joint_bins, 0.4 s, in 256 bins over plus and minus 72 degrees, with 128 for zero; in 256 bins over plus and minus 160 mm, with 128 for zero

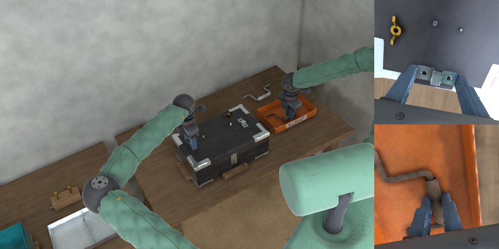R joints -55 114 21 94 104 -53 -61, 696 -660 20, 0 0 -100, -97 22 0, 17. L joints 94 13 -99 86 -86 82 150, 798 -141 175, 0 0 -100, -97 23 0, 59. Torso joints 672. Base. Camera -159 486 1413, 59 -39 -70, -64 -76 -12

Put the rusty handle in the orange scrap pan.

128 128 128 128 129 129 127 98 128 128 128 128 128 128 128 115 128 128 128 128
